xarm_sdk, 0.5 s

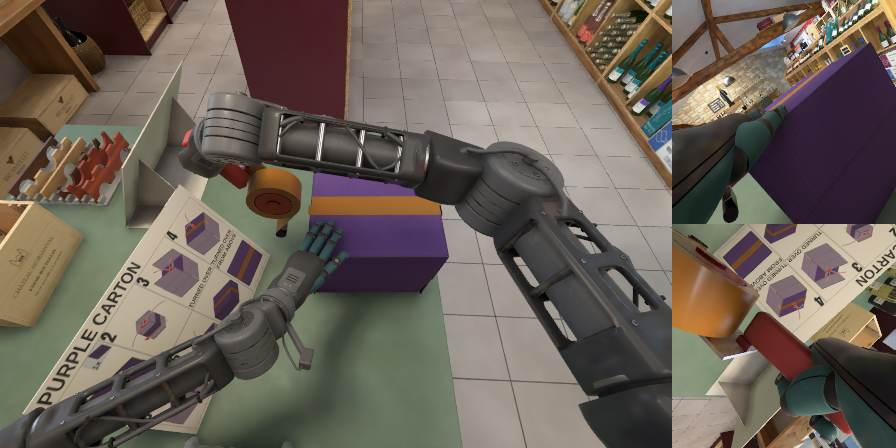R 708 -3 369, 95 -14 -26, -9 72 -69, 0, tips 33 77 87, 21 98 125, 6 40 79, -7 21 69. L 452 -97 179, 28 -32 -90, -58 69 -43, 30, tips 55 -104 74, 27 -145 95, 4 -154 101, -18 -145 97. Base. Head -25 58. Camera 223 -29 754, 48 -22 -85, -42 -91 0
right.set_servo_cartesian([708.1, -2.9, 369.2, -110.9, 42.2, -112.6])
right.set_gripper_position(0)
right.move_thumb(32.8, 77.4, 87.2)
right.move_index(20.6, 97.9, 125.1)
right.move_middle(6.1, 39.9, 78.7)
right.move_ring(-7.2, 20.6, 69.3)
left.set_servo_cartesian([452.0, -97.2, 178.9, -154.6, 0.3, -140.0])
left.set_gripper_position(268)
left.move_thumb(55.4, -104.1, 74.4)
left.move_index(26.7, -144.6, 95.3)
left.move_middle(4.2, -154.2, 100.9)
left.move_ring(-17.6, -145.5, 96.6)
base.move(0.0, 0.0, 0.0)
head.move(-25.0, 58.1)

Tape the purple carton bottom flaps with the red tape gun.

right.set_servo_cartesian([688.7, -41.0, 405.0, -110.4, 56.7, -112.2])
right.move_thumb(30.4, 90.8, 65.1)
right.move_index(21.2, 95.8, 125.7)
right.move_middle(6.1, 40.7, 76.1)
right.move_ring(-7.2, 20.6, 67.6)
left.set_servo_cartesian([450.7, -96.5, 172.6, -156.0, 0.2, -139.8])
left.set_gripper_position(136)
left.move_thumb(55.3, -104.3, 74.6)
left.move_index(26.7, -140.7, 99.4)
left.move_middle(4.2, -147.3, 108.3)
left.move_ring(-17.7, -141.6, 100.6)
base.move(0.0, 0.1, 0.0)
